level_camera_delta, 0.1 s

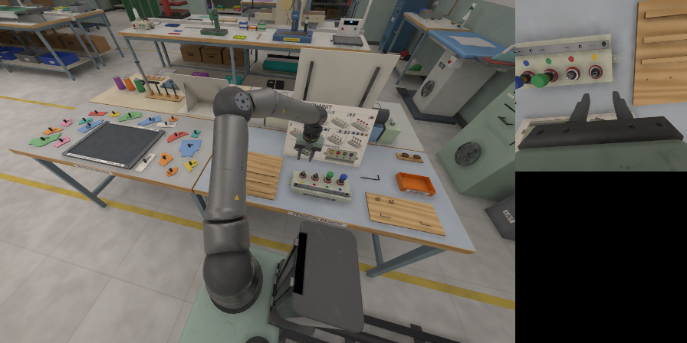R 222 600 588, 0 100 0, -97 0 24, 42. Base. Camera 735, 0 77 64, 100 0 0

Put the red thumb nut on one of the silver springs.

R462505520500482501500
